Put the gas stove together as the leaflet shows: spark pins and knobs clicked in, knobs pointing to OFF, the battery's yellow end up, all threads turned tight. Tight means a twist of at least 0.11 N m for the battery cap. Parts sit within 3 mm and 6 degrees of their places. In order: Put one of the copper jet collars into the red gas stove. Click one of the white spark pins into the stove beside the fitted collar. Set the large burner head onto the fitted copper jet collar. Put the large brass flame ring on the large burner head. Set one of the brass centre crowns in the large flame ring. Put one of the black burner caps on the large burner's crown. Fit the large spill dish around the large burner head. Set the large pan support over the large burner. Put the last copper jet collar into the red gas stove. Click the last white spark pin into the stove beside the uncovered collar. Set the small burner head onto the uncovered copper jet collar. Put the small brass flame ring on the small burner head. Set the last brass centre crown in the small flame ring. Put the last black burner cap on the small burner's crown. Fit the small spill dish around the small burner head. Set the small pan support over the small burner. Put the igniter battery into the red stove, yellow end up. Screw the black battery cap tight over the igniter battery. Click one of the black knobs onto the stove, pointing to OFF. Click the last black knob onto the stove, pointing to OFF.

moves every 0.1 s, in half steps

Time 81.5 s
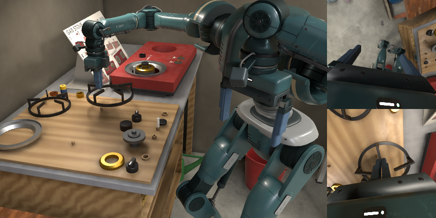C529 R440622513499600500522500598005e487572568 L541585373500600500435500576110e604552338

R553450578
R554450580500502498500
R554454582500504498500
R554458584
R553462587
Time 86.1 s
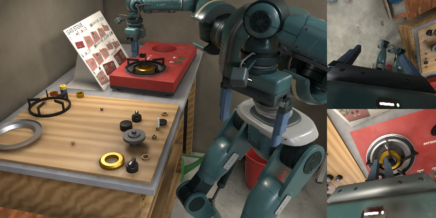C529 R469612566497600501529500596020e541561592 L541585373500600500435500576110e604552338

R481488400503508508500e445510497
R471496397504510510500
R455500402502512512500
R439504413504512512500
R425506423504512512500
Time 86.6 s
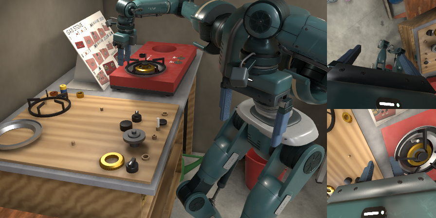C529 R457611541488599505538499592046e521563589 L541585373500600500435500576110e605552338

R411506438504512513500
R403508451505514515500
R397512466507514515500
R393514477506514513500
R391516488508512513500
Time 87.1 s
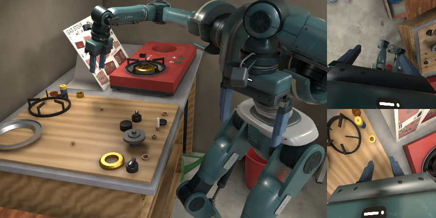C529 R434613530479597512549500587046e497568578 L541585373500600500435500576110e605552338

R390518496509512515500
R389520504509512515500
R390522510508512513500e449508448
R391524514508512511500e450506441
R391524518508510511500
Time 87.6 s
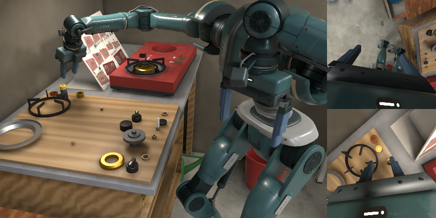C529 R402619531470593522559500581046e482572563 L541584373500600500435500576110e605552338

R398532519508508511500
R408538517506508509500
R438540514505506507500
R467536509
R487522508
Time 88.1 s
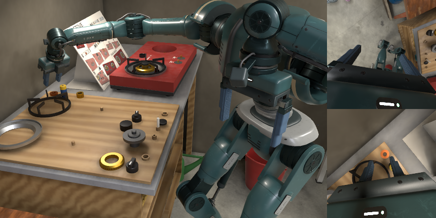C529 R385629534467590527563500578046e473576548 L541585373500600500435500576110e605552338

hold
hold
R500500502
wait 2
R500500502
hold
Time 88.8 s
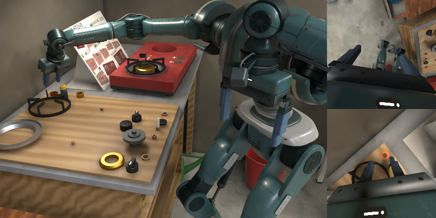C529 R385629534466590528563500578046e473576548 L541585373500600500435500576110e605552338

hold
hold
R502520512
R502540524
R494554527
R484556523
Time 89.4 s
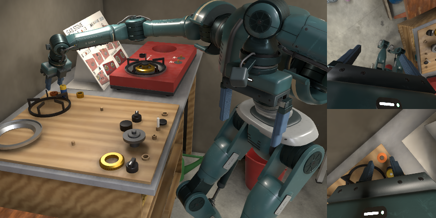C529 R385634537466590528563500578046e473579548 L541585373500600500435500576110e605552338

R484546513
R489530508
hold
hold
R500500500
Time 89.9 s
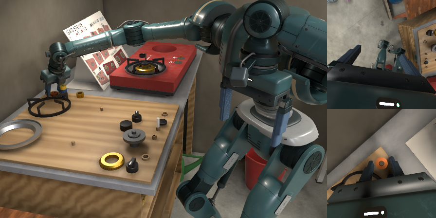C529 R382643540466590527563500578046e472582544 L541585373500600500435500576110e605552338

R500500500500502500460
R500500500500502500460
R500500500500500500460
R500500500500500500465
hold
hold
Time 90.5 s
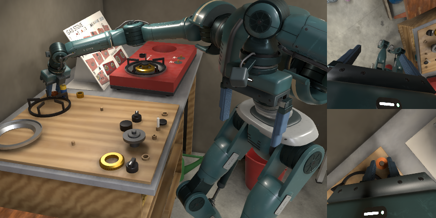C529 R382643540466590528564500577033e472582544 L541585373500600500435500576110e605552338

hold
hold
R500476500
R502450502
R515422506
R534412509500502500500
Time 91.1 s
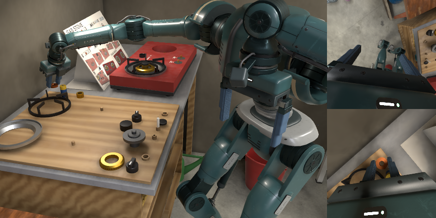C529 R383634540466590528563500577033e473578548 L541585373500600500435500576110e605552338

R564422518500506500500
R589444524500508500500
R604464529500510500500
R610472530500512498500
R611474532500512498500
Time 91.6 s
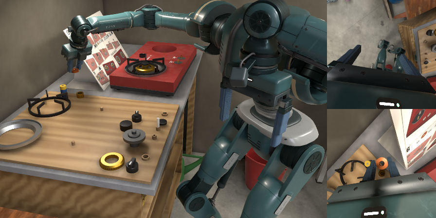C529 R409619547468590531570500572033e487571569 L541585373501600500435500576110e604552338

R609476537500512498500
R608478539500514498500
R606478541500516498500
R607480545500516498500
R605482548500516498500e590480544
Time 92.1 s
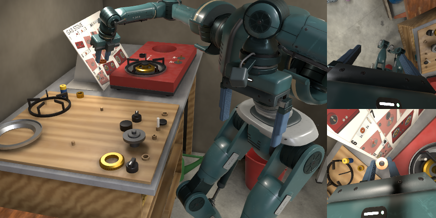C529 R437613558472590534578500562033e508565585 L541585373500600500435500576110e604552338

R604486552500516498500e595486537
R602488556500518498500
R601492562500518498500
R598494565500518498500
R593496570500518498500
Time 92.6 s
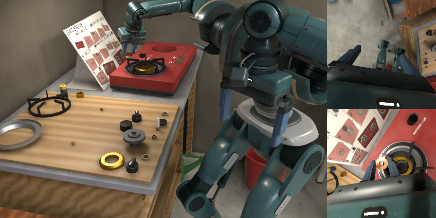C529 R461610572478590538586500551033e536560592 L541585373500600500435500576110e605552338

R589498574500516500500e615490497
R586498579500516500500e614496489
R580498582500516500500e607500482
R573500587500516500500
R568500590502516500500
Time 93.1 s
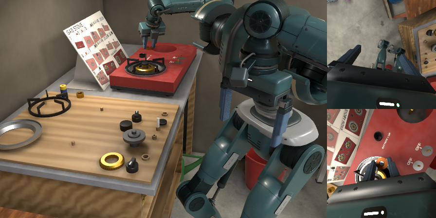C529 R485610595484590540593500536033e565559589 L541585373500600500435500576110e605552338

R554502582502514500500
R540504570500512500500e540506485
R533504564500510500500e525550492
R526504561502508500500e513616496
R521506555502506500500e491658493
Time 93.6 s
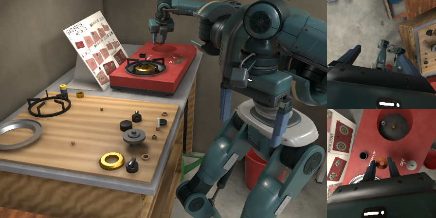C529 R495611613488590542596500528033e575570585 L541584373500600500435500576110e604552338

R519506552502506500500e469658485
R519508552502508500500e458630481
R519512566500508500500e469572487
R521518588500510500500e486512500
R521524604502510500500e493488507
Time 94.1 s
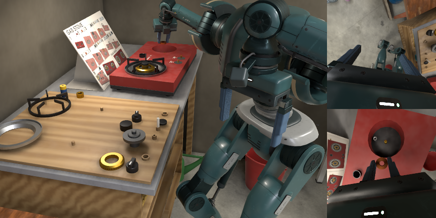C529 R500615629491590542598500521033e569596582 L541585373500600500435500576110e605552338

R517530605502510500500e486488510
R511534581502508500500e485496507
R506536548e490504502
R501528520
R499512506502502502500
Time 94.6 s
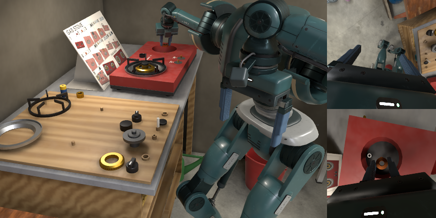C529 R503624646493590543599500516033e566595583 L541585373500600500435500576110e605552338

hold
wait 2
R500500500
R498504502
R496520511
R493534519
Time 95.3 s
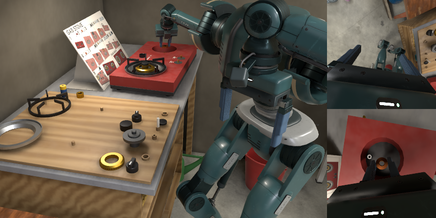C529 R502627648493590543599500515033e566596583 L541585373500600500435500576110e605552338

R494540515
R497538507
R500528502
R500520500
R500522500e499514494
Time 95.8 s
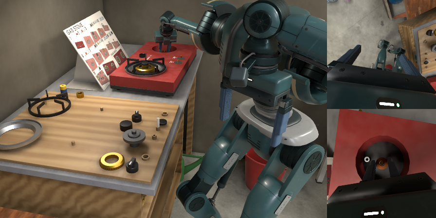C529 R501635649493590543599500515033e565598583 L541585373500600500435500576110e605552338

R500524500e497514494
R500520500e499510496
R502514500
R502512500
R500508500
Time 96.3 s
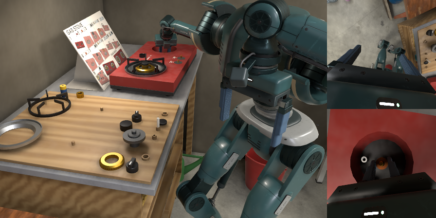C529 R501640649493590543599500515033e565600582 L541585373500600500435500576110e604552338

R500504500
R500502500
hold
hold
R500502500500500498510
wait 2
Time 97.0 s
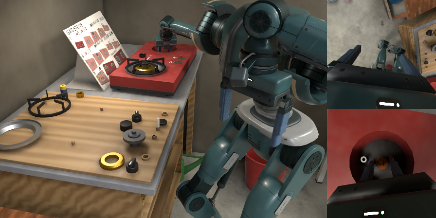C529 R501640649494590543599499515043e565600582 L541585373500600500435500576110e604552338

hold
R500494500
R500476500
R497452496
R491426481498498500500e499480508
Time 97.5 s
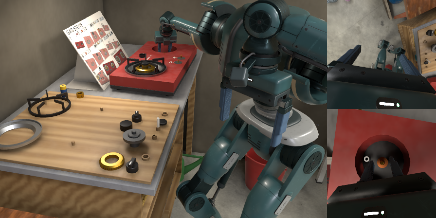C529 R501633649494590543599499515043e565598583 L541585373500600500435500576110e604552338

R482416464498494500481e495482509
R468428438498490500500
R460448417496488499500
R454462406494486499500
R452470403493484497500e492476511
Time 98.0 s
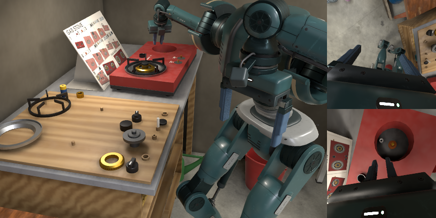C529 R492617630489591540597500525024e564594584 L541585373500600500435500576110e604552338

R453476400493482497500e493454517
R455480400491482497500e495442519
R454484396491480497500e487444518
R456488394491480497500e481444517
R460494393491478497500
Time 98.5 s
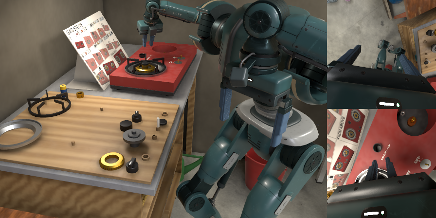C529 R481612605486593533592500540024e561581589 L541585373500600500435500576110e604552338

R462496393491478495500e460470513
R462498391491476495500e451468512
R466500390491476495500
R470500391491476495500
R472500391491476495500
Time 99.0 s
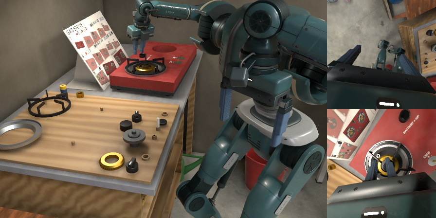C529 R471611574484596522579500561024e548574592 L541585373500600500435500576110e604552338

R476500390491474493500e429496502
R479502388491474493500e425494498
R481502388493474493500e420492495
R487504387493474493500e417488489
R492506388493476493500e414488482
